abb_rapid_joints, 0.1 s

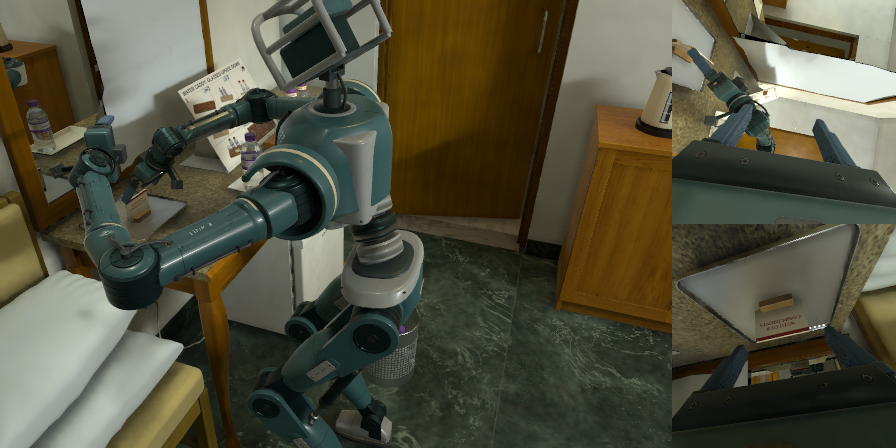R joints 82 23 -89 89 45 -78 -102, 606 -79 862, 62 -8 -78, 12 99 0, 108. L joints 81 63 -74 110 142 -22 35, 512 103 1094, 42 -90 -8, 0 -8 100, 85. Torso joints 308. Base. Camera -286 1066 1580, 24 -82 -53, -96 -28 0
T_ROB_R: MoveAbsJ [81.5,22.7,-89.0,89.1,44.8,-78.1,-101.9], vmax, fine, tool0;
T_ROB_R: g_MoveTo 107.9;
T_ROB_L: MoveAbsJ [80.8,62.6,-73.6,110.5,142.1,-22.3,35.5], vmax, fine, tool0;
T_ROB_L: g_MoveTo 85.2;
Set_torso [308.2];
Set_base [0.0,0.0,0.0];

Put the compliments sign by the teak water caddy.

T_ROB_R: MoveAbsJ [80.8,23.1,-89.4,88.8,44.2,-76.6,-102.5], vmax, fine, tool0;
Set_base [-0.1,0.0,0.0];
